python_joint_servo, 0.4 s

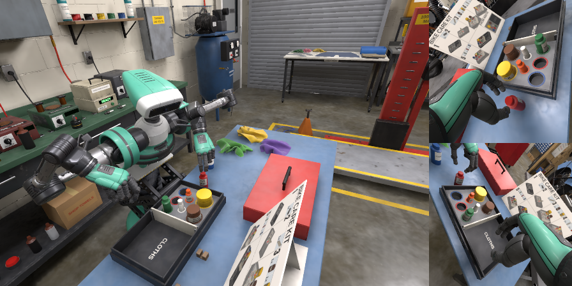R joints 13 89 49 100 114 -97 -21, 450 -413 196, 1 0 -100, 77 64 1, 34, tips 15 22 125, 24 72 126, 7 71 125, -10 40 66, -21 39 60. L joints 134 28 -86 112 87 -71 50, 480 -71 116, 0 0 -100, -77 64 0, 33, tips 15 -23 124, 24 -71 125, 6 -71 125, -10 -40 66, -21 -39 60. Torso joints 87. Base. Camera 986 -666 663, -51 70 -49, 82 57 -5
right.servo_j([0.230, 1.551, 0.858, 1.742, 1.985, -1.689, -0.367])
right.gripper.move(0.034)
right.move_thumb(0.015, 0.022, 0.125)
right.move_index(0.024, 0.072, 0.126)
right.move_middle(0.007, 0.071, 0.125)
right.move_ring(-0.010, 0.040, 0.066)
right.move_little(-0.021, 0.039, 0.060)
left.servo_j([2.333, 0.480, -1.500, 1.953, 1.511, -1.231, 0.871])
left.gripper.move(0.033)
left.move_thumb(0.015, -0.023, 0.124)
left.move_index(0.024, -0.071, 0.125)
left.move_middle(0.006, -0.071, 0.125)
left.move_ring(-0.010, -0.040, 0.066)
left.move_little(-0.021, -0.039, 0.060)
torso.move(0.087)
base.move(0.000, 0.000, 0.000)

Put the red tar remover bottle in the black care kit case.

right.move_ring(-0.010, 0.040, 0.065)
right.move_little(-0.021, 0.039, 0.059)
left.servo_j([2.301, 0.482, -1.526, 1.980, 1.461, -1.206, 0.897])
left.gripper.move(0.035)
left.move_thumb(0.015, -0.022, 0.124)
left.move_index(0.024, -0.072, 0.125)
left.move_middle(0.006, -0.072, 0.125)
left.move_ring(-0.010, -0.040, 0.065)
left.move_little(-0.021, -0.038, 0.060)
